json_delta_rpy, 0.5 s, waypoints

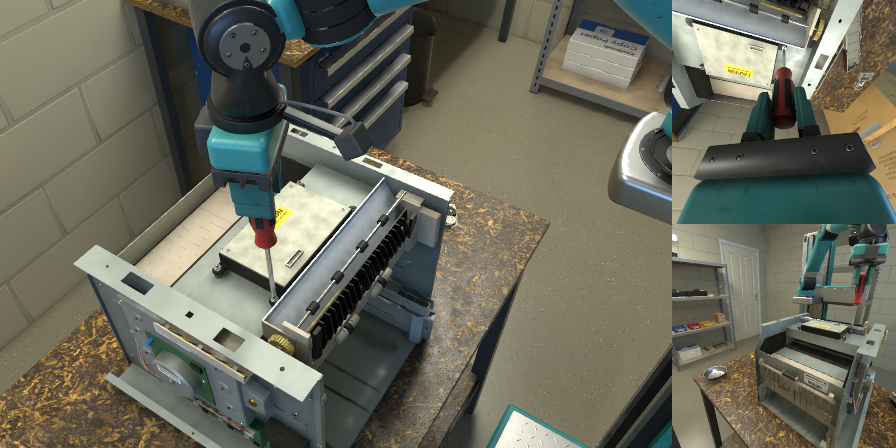R 595 329 496, 0 0 -100, -44 90 0, 27. Camera 278 664 941, 38 -57 -73, -83 -55 0

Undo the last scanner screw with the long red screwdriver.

{"arm": {"position": {"x": 6.0, "y": -4.0, "z": 11.2}, "rotation": {"roll": 0.4, "pitch": 0.0, "yaw": -1.7}, "grip": 0.18}}
